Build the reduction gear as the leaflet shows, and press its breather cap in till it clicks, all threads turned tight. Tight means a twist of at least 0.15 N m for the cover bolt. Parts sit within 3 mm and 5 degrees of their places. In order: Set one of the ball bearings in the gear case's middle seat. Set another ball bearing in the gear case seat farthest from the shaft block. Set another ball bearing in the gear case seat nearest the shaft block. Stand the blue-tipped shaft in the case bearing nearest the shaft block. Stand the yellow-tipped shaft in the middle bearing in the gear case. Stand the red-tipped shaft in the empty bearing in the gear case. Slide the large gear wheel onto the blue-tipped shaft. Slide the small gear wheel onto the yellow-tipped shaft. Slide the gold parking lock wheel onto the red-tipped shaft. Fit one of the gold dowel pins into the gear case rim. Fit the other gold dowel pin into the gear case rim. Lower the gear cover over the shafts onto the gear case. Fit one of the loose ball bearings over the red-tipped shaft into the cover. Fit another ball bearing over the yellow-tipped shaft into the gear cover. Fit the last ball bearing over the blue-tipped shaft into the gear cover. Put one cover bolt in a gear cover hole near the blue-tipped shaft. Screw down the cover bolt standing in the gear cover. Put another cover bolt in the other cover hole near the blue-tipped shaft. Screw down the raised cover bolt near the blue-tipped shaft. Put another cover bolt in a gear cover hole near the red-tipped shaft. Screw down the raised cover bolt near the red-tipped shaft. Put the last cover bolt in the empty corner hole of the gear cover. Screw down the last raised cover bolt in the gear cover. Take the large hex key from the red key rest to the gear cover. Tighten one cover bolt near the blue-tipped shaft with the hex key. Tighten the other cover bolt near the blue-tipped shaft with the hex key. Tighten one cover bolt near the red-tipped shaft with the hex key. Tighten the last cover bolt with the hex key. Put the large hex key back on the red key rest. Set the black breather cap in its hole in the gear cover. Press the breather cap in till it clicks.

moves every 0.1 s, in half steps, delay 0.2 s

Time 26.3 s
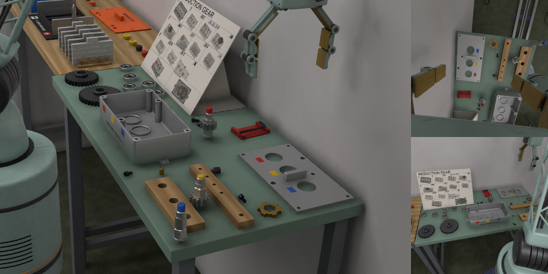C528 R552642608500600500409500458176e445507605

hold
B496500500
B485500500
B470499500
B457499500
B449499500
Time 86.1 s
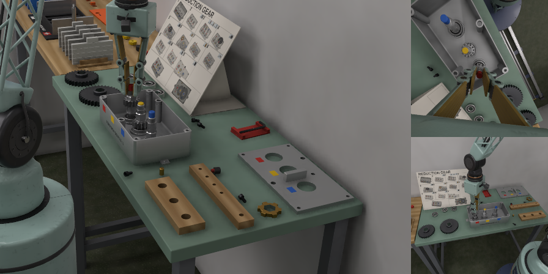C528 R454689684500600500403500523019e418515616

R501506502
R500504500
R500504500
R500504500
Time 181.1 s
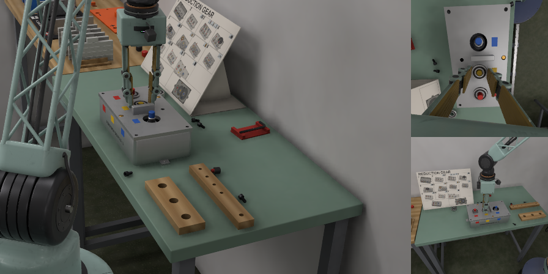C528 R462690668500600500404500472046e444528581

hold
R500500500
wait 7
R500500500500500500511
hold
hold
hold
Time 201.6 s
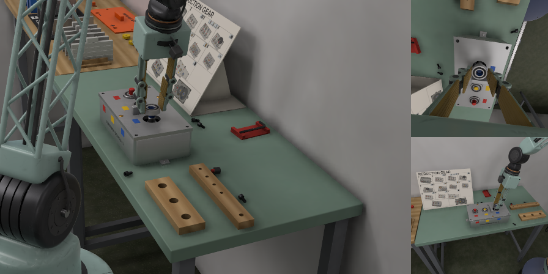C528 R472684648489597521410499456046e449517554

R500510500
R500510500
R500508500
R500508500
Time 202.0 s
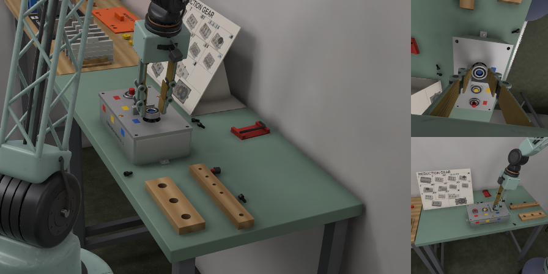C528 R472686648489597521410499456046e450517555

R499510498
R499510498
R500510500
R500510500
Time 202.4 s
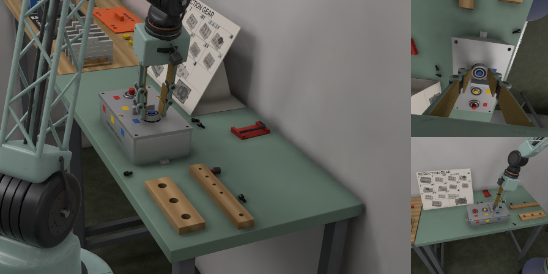C528 R472688647489597521410499457046e450518557

R500508500
R500508500
R500512500
hold
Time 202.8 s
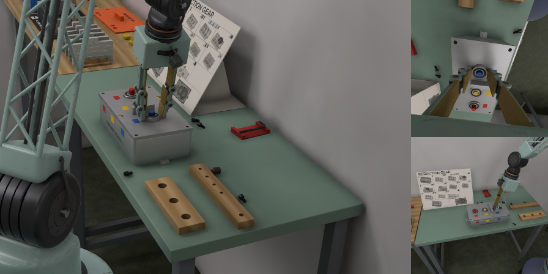C528 R472689647489597521410499456046e451518558

R500500500500500500500
hold
hold
hold
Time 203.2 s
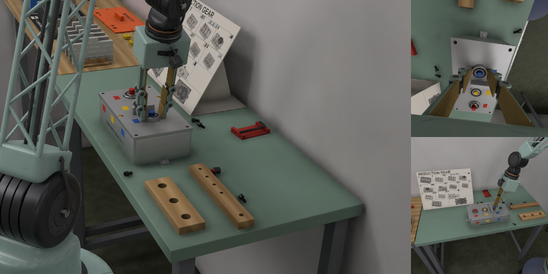C528 R472689647489597521410500456046e451518558

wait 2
R498502501500498500500
R498504501
hold
R497506500
R499506498
R500506500
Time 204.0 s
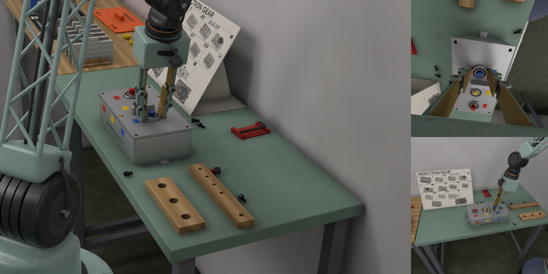C528 R472689647489597521410500456046e451518558

R501508502
hold
R500510503
hold
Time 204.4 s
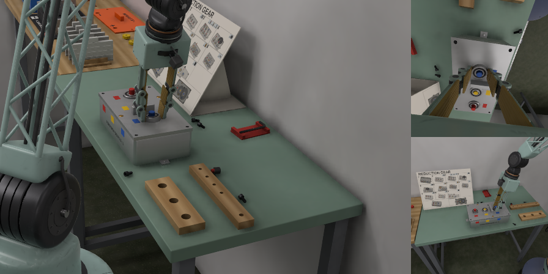C528 R472689647489597521410499456046e451518558

R498510501
R498512501
R500512500
hold
hold
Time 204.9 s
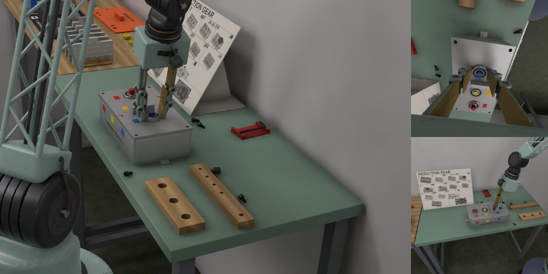C528 R472689647489597522410500456046e451518558

hold
hold
R498506501
R500502503
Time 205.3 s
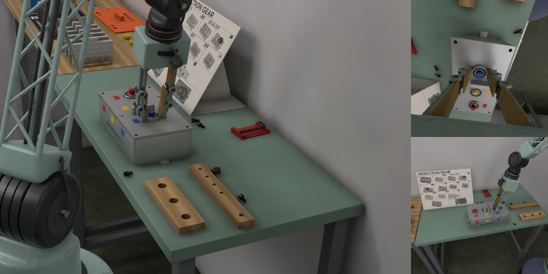C528 R472689647489597522410500456046e451518558

R500500503
R498500504
R498500504504500502500
R500500503508500504500
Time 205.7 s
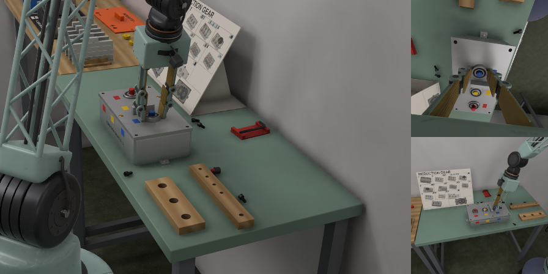C528 R472689648489597521410499456046e451519558

R500502500511500504500
R502502499511500504500
R502502499509500505500
R502502499508500507500
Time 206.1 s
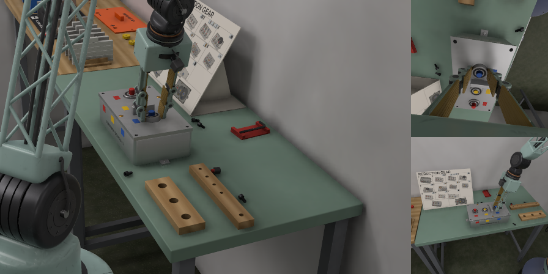C528 R472690647486595528410500456046e452518556

R502502499507500505500
R502504499505500503500
hold
hold
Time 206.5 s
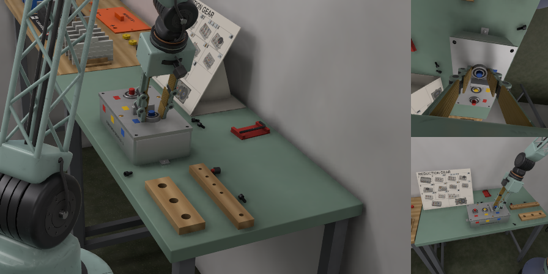C528 R472690647483593533410500455046e454518554

hold
R500500500503500500500
hold
hold
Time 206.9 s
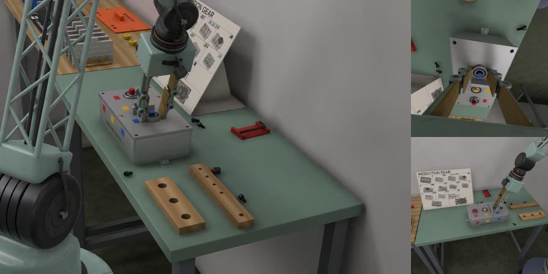C528 R472689647483593534410500455046e454518554

hold
R498500501500500500511
R500500500500500500500
hold
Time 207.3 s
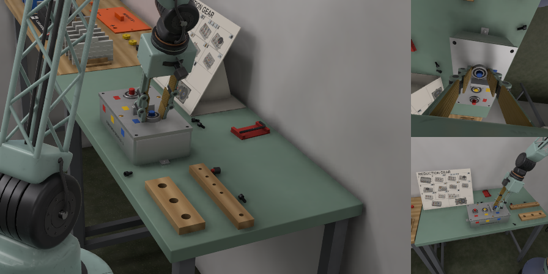C528 R472689647483592534410500456046e454518554

hold
hold
hold
hold
R498500501495500497500
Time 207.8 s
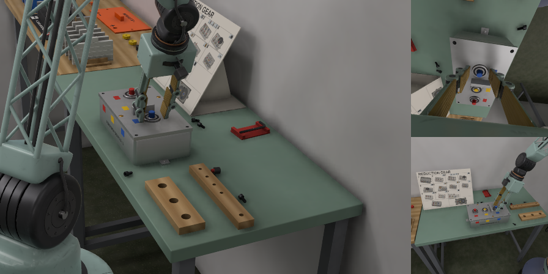C528 R472689647483592534410500456057e454518554

R497498502487500493500
R497496505480500491500
R498498504476500489500
R497498505474500487500
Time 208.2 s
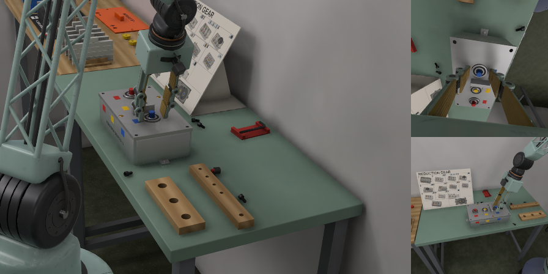C528 R472689647486595528410500455057e453518555

R497500505473500486500
R499500506474500487500
R499502506481500489500
R500500503487500493500
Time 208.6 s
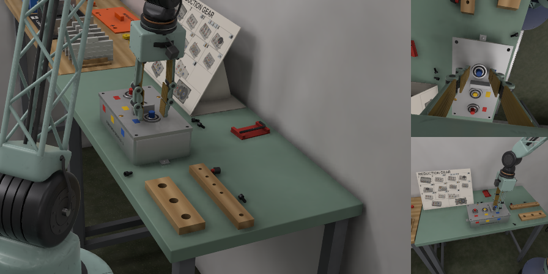C528 R471689648495599509410500455057e449520561

R498500501492500496500
R500502500496500498500
R499502498499500498500
hold
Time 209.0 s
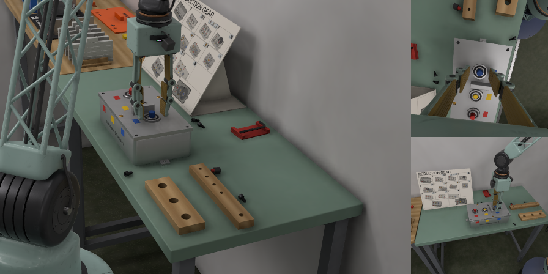C528 R471689649500600500410500456057e447522567

hold
R500476500500500500477
R497452492500504500500
R486448463500520500500
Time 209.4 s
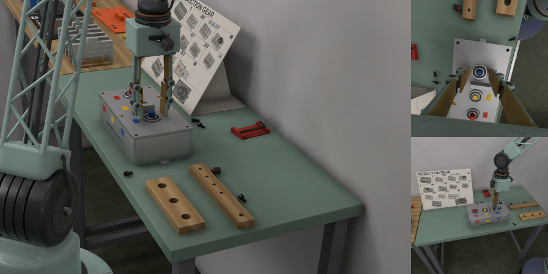C528 R471687649500600500410500456057e447521566

R478462433500542500500
R471490413500560500500
R468516405498570501500
R468530405498574501500
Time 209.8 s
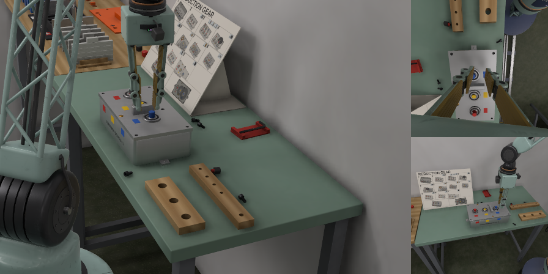C528 R468679639501600501403501477034e443517556

R471532408498576501500
R471542413497574502500
R473554422497568502500
R478560441496554501500
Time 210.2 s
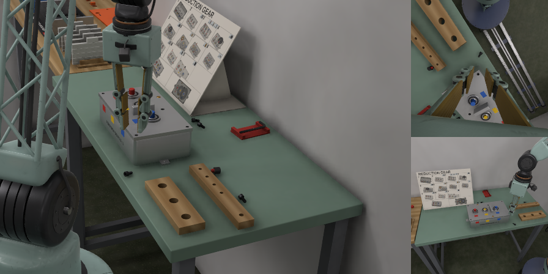C528 R460687616501600501408500539034e439512542

R487560462496538501500
R495552484496518501500
R499540493498504501500
R500526500
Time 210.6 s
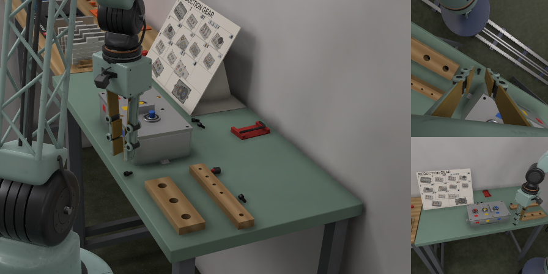C528 R457699607500600500424500565034e440513545

R500516500
R500506500
hold
hold
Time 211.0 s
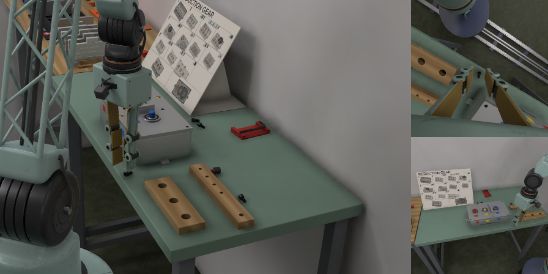C528 R457704606500600500424500565034e442515552

hold
R498516501500498500500
R497532500500496500500
R498536501500496500500
R500526500
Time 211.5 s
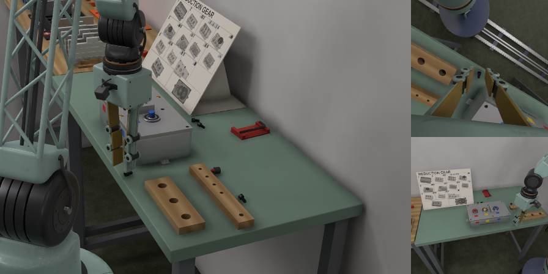C528 R457705606500600500423500564034e442516554

R500516500
R500510500
R500504500
hold
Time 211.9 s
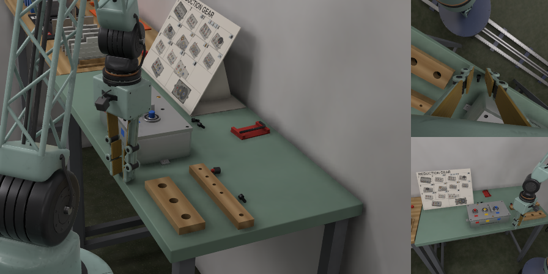C528 R457712606500600500422500563034e444519561

hold
R500500500500500500466
hold
hold
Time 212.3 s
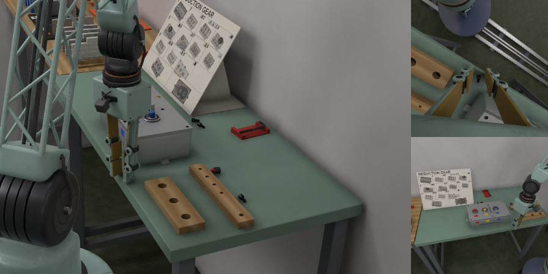C528 R457712606500600500422500563034e444519561

hold
hold
hold
R500496500
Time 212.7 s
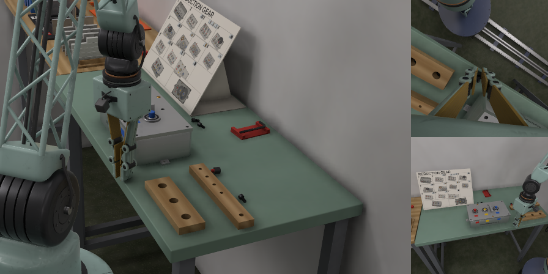C528 R457712606500600500422500563012e444519561

R500476500
R500452500
R504432502500506510500
R507428505501514520500
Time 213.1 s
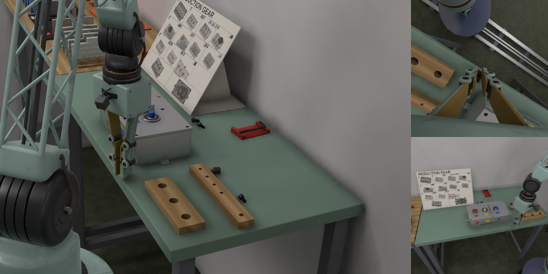C528 R457708606500600500422500563012e444518559

R507442505498520530500
R506462508497524535500
R510474510497526541500
R509474511495528545500
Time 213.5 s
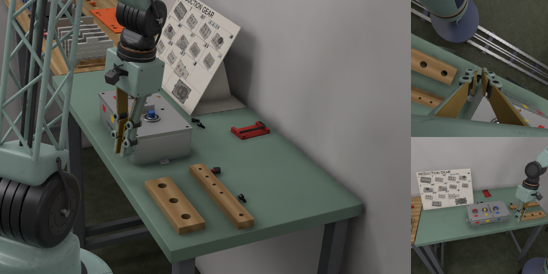C528 R458694607481598501433487573012e447514545

R511476514492530547500
R512478516489532550500
R514480517487530551500
R513482520484528554500
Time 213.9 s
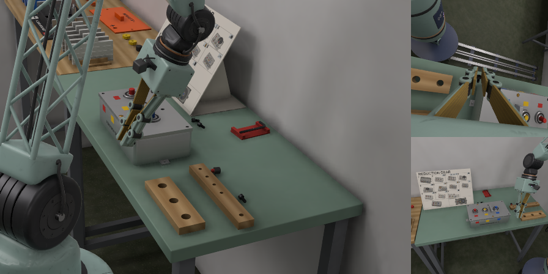C528 R460688610451587504459473587012e463518551

R513484523481526553500
R514488524480524555500
R513490526477522554500
R512492528475520556500
